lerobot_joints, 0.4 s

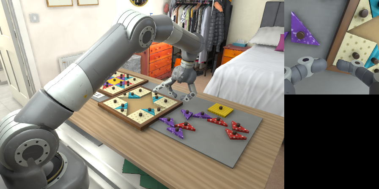R joints 13 50 17 62 -29 84 -128, 748 -6 70, -3 15 -99, -24 96 15, 16, tips 0 -21 158, 30 124 157, 0 19 160, -30 122 160. Torso joints 800. Base. Camera -46 -461 533, 67 59 -44, 66 -75 -1
{"j1.pos": 12.6, "j2.pos": 50.1, "j3.pos": 16.8, "j4.pos": 62.2, "j5.pos": -29.0, "j6.pos": 84.5, "j7.pos": -128.5, "grip.pos": 11, "thumb_x.pos": 0.0, "thumb_y.pos": -20.8, "thumb_z.pos": 157.9, "index_x.pos": 30.3, "index_y.pos": 123.9, "index_z.pos": 157.4, "middle_x.pos": 0.0, "middle_y.pos": 18.8, "middle_z.pos": 159.8, "ring_x.pos": -30.3, "ring_y.pos": 121.6, "ring_z.pos": 159.9, "t1.pos": 799.5, "forward.pos": 0.0, "left.pos": 0.0, "turn_left.pos": 0.0}

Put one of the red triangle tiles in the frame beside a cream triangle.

{"j1.pos": 18.8, "j2.pos": 50.4, "j3.pos": 12.2, "j4.pos": 60.6, "j5.pos": -24.3, "j6.pos": 82.7, "j7.pos": -115.4, "grip.pos": 11, "thumb_x.pos": 0.0, "thumb_y.pos": -20.7, "thumb_z.pos": 158.0, "index_x.pos": 30.3, "index_y.pos": 123.8, "index_z.pos": 157.4, "middle_x.pos": 0.0, "middle_y.pos": 18.9, "middle_z.pos": 159.7, "ring_x.pos": -30.3, "ring_y.pos": 125.7, "ring_z.pos": 156.5, "t1.pos": 799.5, "forward.pos": 0.0, "left.pos": 0.0, "turn_left.pos": 0.0}
